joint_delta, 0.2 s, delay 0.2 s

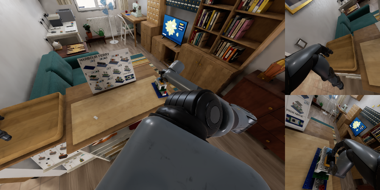R joints -49 39 36 121 33 -60 47, 262 -644 134, 7 3 -100, 55 -83 1, 7, tips 16 29 108, 25 60 109, 6 45 65, -14 43 58. L joints 47 39 -34 115 35 -100 55, 596 108 312, 0 0 -100, -100 0 0, 96, tips 17 13 122, 29 -106 123, 6 -107 125, -18 -107 121. Torso joints 759. Base. Head -58 51. Camera 91 -64 658, 34 -53 -78, -85 -53 0

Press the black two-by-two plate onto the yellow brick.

R505501492489500503498493t501504499i500495498m500500500r500500500 L502498498497499500500500 B500500500
